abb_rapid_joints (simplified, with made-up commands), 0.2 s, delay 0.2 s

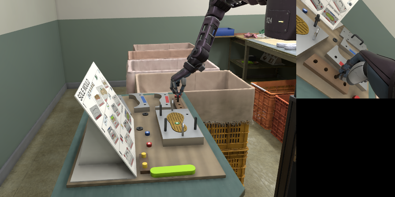R joints 48 85 -111 107 -22 -26 115, 316 -396 75, 0 0 -100, 100 -7 0, 0, tips 13 31 104, 21 43 106, 5 46 105, -8 34 53, -18 33 48. Torso joints 810. Base. Camera 607 784 483, -12 -93 -34, -99 13 -2
MoveAbsJ [48.5,85.3,-110.9,107.1,-21.7,-26.0,115.0], v10, fine, tool0;
g_MoveTo 0.3;
Set_thumb [12.9,31.5,104.3];
Set_index [21.0,42.9,105.8];
Set_middle [5.1,45.8,105.4];
Set_ring [-8.5,34.2,52.6];
Set_little [-17.7,33.4,47.6];
Set_torso [809.5];
Set_base [0.0,0.0,0.0];

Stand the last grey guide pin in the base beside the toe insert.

MoveAbsJ [49.2,86.3,-110.7,107.9,-20.0,-25.6,113.2], v20, fine, tool0;
g_MoveTo 0.0;
Set_thumb [13.8,38.1,102.0];
Set_index [19.5,38.4,104.4];
Set_middle [5.1,39.9,103.4];
Set_ring [-8.4,34.1,49.2];
Set_little [-18.0,34.3,44.4];
